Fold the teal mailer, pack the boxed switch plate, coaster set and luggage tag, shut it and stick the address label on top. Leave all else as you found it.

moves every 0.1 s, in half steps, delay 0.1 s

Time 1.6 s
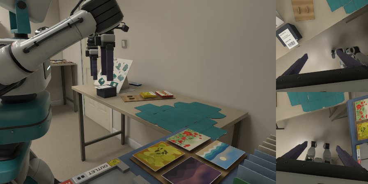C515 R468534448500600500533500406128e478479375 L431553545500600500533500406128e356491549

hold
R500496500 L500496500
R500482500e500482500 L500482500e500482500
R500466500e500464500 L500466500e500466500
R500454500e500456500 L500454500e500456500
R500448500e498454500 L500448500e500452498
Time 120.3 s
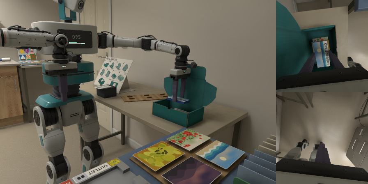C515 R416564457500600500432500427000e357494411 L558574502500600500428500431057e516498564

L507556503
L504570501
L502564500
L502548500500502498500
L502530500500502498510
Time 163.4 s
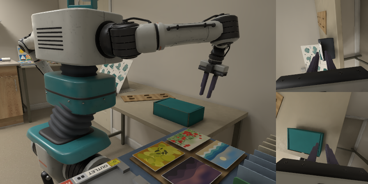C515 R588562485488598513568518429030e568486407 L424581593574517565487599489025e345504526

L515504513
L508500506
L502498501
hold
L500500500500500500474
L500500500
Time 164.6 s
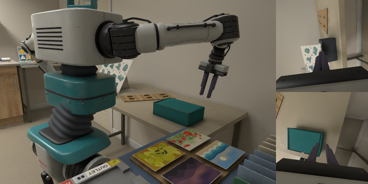C515 R588562485488598513568518429030e568486407 L427580595574516565488599490000e347505527

Le491506490
hold
Le491508490
hold
hold
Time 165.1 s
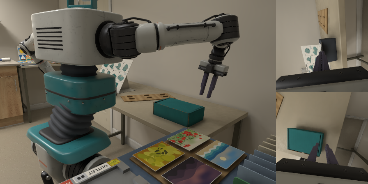C515 R588562485488598513568518429030e568486407 L427580595574515565488599490000e345507525

Le491506490
hold
hold
Le491506490
L500506498
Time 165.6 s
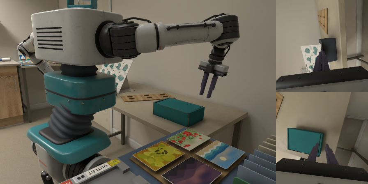C515 R588562485488598513568518429030e568486407 L426580595574515565488599490000e344508524

L497490497
L498468492
L507446478499500502500
L524438463499500502500
L552448449499500502500
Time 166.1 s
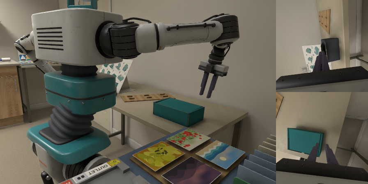C515 R588562485488598513568518429030e568486407 L428572592574518565487598488000e340499521

L571464436499500502500
L580476432
L585482433498500500500
L588488436
L588492438499500502500
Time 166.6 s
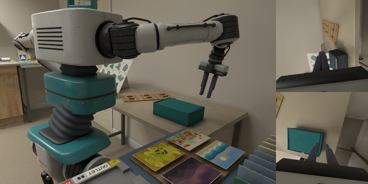C515 R588562485488598513568518429030e568486407 L448564574573520565485598486000e342504522

L591494440
L591496440499500502500
L591498440
L591498440499500502500
L591498440
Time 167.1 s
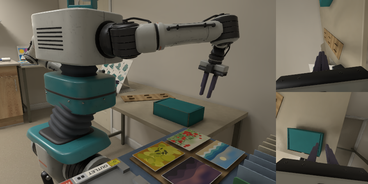C515 R588562485488598513568517429030e568486407 L473562558572522565484597485000e356526527

L591496440499500502500e593578511
L591496442e602572505
L593496441499500502500e606568496
L591498440e610560488
L591496440499500502500
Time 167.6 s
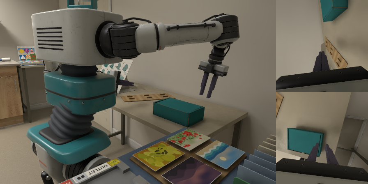C515 R588562485488598513568517429030e568486407 L498561542572525565482597483000e383545527

L591496440
L591496440498500500500
L591496440498500500500
L592496439499500502500e608514460
L590498438497500503500e605506457
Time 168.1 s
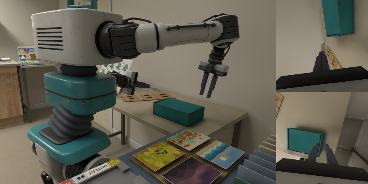C515 R588562485488598513568517429030e568486407 L520561527571526565481596482000e408554520

L588500436e599502450
L585506433e589500442
L582510429498500500500e584494437
L573516425499500502500
L563520426499500502500
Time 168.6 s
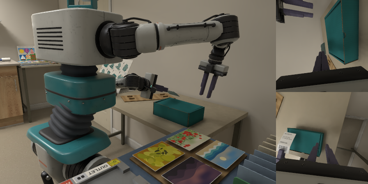C515 R588562485488598513568517429030e568486407 L546562507570529566479596480000e439554501

L547520439
L531514458498502500500
L517510475
L509506486
L505504495498500500500
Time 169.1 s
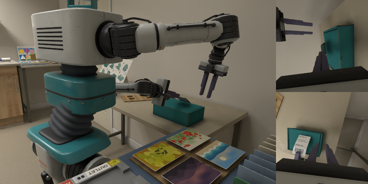C515 R588562485488598513568518429030e568486407 L556566495569530565478595479000e446552491

hold
hold
hold
R488504517498500499500 L500512500
R473510535495500495500 L500524500
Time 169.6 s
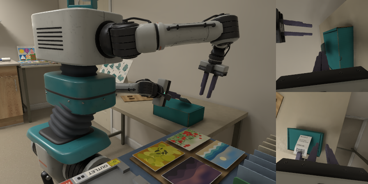C515 R588562485488598513568517428030e568486409 L556566494569531565478595479000e446552490

R462514550494500493500 L496530499
R458516557495500495500 L495528497
R458518557495500495500 L495526495
R458524555495500495500e476500563 L495528495
R461534550495500495500e475510559 L495526495
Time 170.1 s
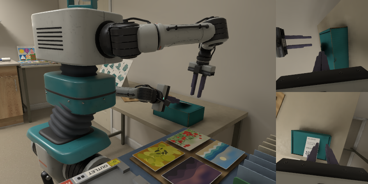C515 R577567499493600507569510428030e563487425 L555574493569531565478595479000e444555489

R467542543495500495500e476522555 L497520497
R477552526495500495500e481524540
R487552513497502495500e487522530
R493540504496502493500 L500500500
R498526500495500495500 L500500500500500500516
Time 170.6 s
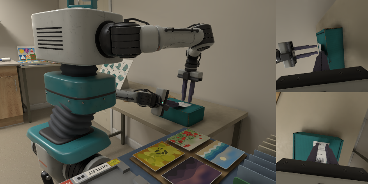C515 R570579507498600502568503427030e558492435 L555577493569531565478595479000e444555488

hold
R500510500
hold
hold
L500506498
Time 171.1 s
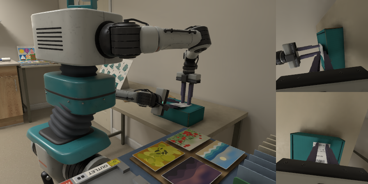C515 R570580507500600500568500427030e557493437 L555577493569530565478595479015e444555488

L499506496
L494500493
L487494487
L477490479
L470488478499500502500e489506505
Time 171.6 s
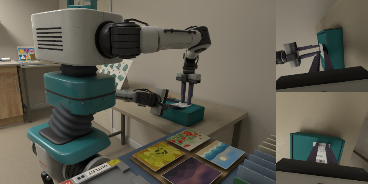C515 R570580507500600500568500427030e557493437 L553576491569530565478595479016e443556488

L466482504492500510500e485502524
R500506498 L464472537484500518500
R494496493500500500500 L457468563480500521500
R487484487 L450470576480500521500
R477482479 L446476583482500519500
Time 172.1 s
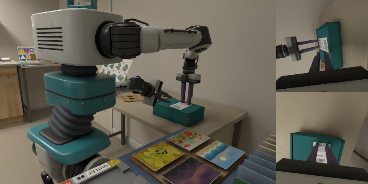C515 R569580507500600500568500427030e559491435 L542569498565547560466588468016e436556499

R471494472 L446482585482498521540
R481516480 L448486586482498521540
R494522493 L450486586482498521540
R493504496 L448488586480498521540e476474553
R487482489 L448488584480500521540
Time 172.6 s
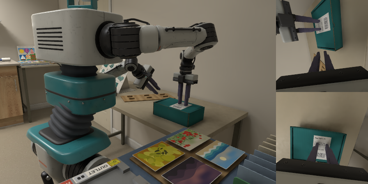C515 R565581502500600500568500427030e561490431 L529565519555566551452575455028e430553510

R478484478e508476480 L457488570480500521520
R471496474 L469492551482500519500
R481516480 L484496526491500512500
R492522494 L494498508497498505500
R494504493 L500500500
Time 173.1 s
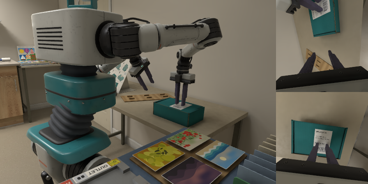C515 R559580497500600500568500427030e563488427 L519562535542582539440557444070e427546520

R487482489
R477482481
R471496474
R481516480
R494522493
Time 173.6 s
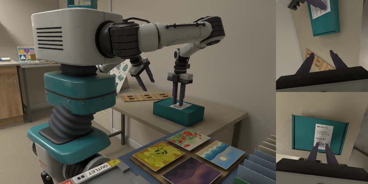C515 R554579493500600500568500427030e564486422 L519562535542582539441557444070e428546520

R502492500
R505452497500500500540e501470485
R519428483
R535428467
R553442455
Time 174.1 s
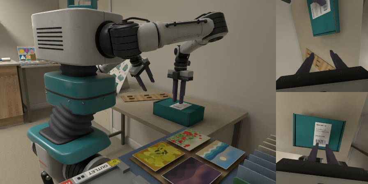C515 R557570490500600500568500427038e565480416 L519562535542582539441557444070e428546520

R563456446
R568466441e510490438
R566472441e507492443
R554478452e504496456
R538484468
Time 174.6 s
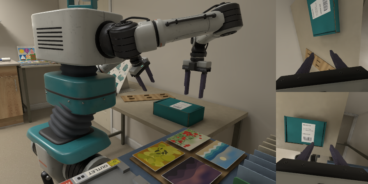C515 R574559475500600501568501427070e568478400 L519562535542582539441557444070e428546520

R523492482
R512496491
hold
hold
R500500500
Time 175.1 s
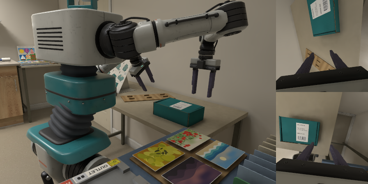C515 R579557471500600500568500427070e568478398 L519562535542582539441557444070e428546520

hold
hold
hold
hold
hold
